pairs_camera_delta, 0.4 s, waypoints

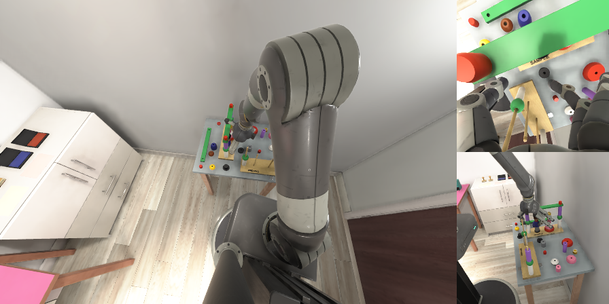R 54 -49 850, -12 41 90, 54 -74 41, 84, tips 0 -62 176, 30 124 157, 0 46 176, -30 125 157. Camera 871, 0 -48 -88

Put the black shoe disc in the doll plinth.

position x=+22 y=-4 z=+48 rotation rx=+2.0 ry=-1.0 rz=+3.7 grip=-27 thumb thumb_x=+0 thumb_y=+15 thumb_z=-3 index index_x=+0 index_y=+0 index_z=+0 middle middle_x=+0 middle_y=-12 middle_z=-16 ring ring_x=+0 ring_y=+0 ring_z=-1
